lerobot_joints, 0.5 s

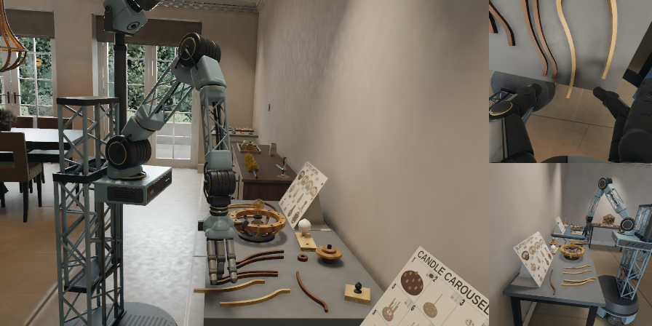R joints 19 36 -21 124 29 26 7, 482 -315 97, 0 0 -100, 34 -94 -1, 97, tips 0 -66 176, 30 124 158, 0 54 178, -30 123 159. Torso joints 493. Base. Camera 655 -1475 674, -8 98 -20, 99 10 5
{"j1.pos": 18.9, "j2.pos": 35.7, "j3.pos": -21.2, "j4.pos": 124.0, "j5.pos": 29.5, "j6.pos": 25.5, "j7.pos": 6.9, "grip.pos": 64, "thumb_x.pos": 0.0, "thumb_y.pos": -66.3, "thumb_z.pos": 175.9, "index_x.pos": 30.3, "index_y.pos": 123.6, "index_z.pos": 158.1, "middle_x.pos": 0.0, "middle_y.pos": 53.9, "middle_z.pos": 178.1, "ring_x.pos": -30.3, "ring_y.pos": 123.0, "ring_z.pos": 158.6, "t1.pos": 492.8, "forward.pos": 0.0, "left.pos": 0.0, "turn_left.pos": 0.0}

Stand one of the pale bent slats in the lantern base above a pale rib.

{"j1.pos": 23.0, "j2.pos": 36.1, "j3.pos": -20.2, "j4.pos": 127.2, "j5.pos": 33.3, "j6.pos": 21.9, "j7.pos": 7.2, "grip.pos": 39, "thumb_x.pos": 0.0, "thumb_y.pos": -49.5, "thumb_z.pos": 176.0, "index_x.pos": 30.3, "index_y.pos": 125.1, "index_z.pos": 157.3, "middle_x.pos": 0.0, "middle_y.pos": 31.7, "middle_z.pos": 178.2, "ring_x.pos": -30.3, "ring_y.pos": 124.5, "ring_z.pos": 157.6, "t1.pos": 492.8, "forward.pos": 0.0, "left.pos": 0.0, "turn_left.pos": 0.0}
